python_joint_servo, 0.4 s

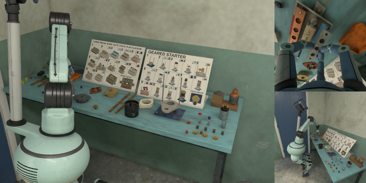R joints -40 30 89 -12 52 46, 411 345 67, 5 -2 -100, 100 1 5, 12, tips 0 -25 134, 5 6 133, -7 6 133. Torso joints 181. Base. Camera -867 -783 783, 81 38 -44, 43 -90 1
arm.servo_j([-0.701, 0.518, 1.556, -0.206, 0.907, 0.803])
arm.gripper.move(0.012)
arm.move_thumb(0.000, -0.025, 0.134)
arm.move_index(0.005, 0.006, 0.133)
arm.move_middle(-0.007, 0.006, 0.133)
torso.move(0.181)
base.move(0.000, 0.000, 0.000)

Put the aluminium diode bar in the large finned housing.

arm.servo_j([-0.700, 0.540, 1.554, -0.203, 0.880, 0.804])
arm.gripper.move(0.000)
arm.move_thumb(0.000, -0.016, 0.129)
arm.move_index(-0.002, -0.001, 0.127)
arm.move_middle(0.000, 0.000, 0.127)
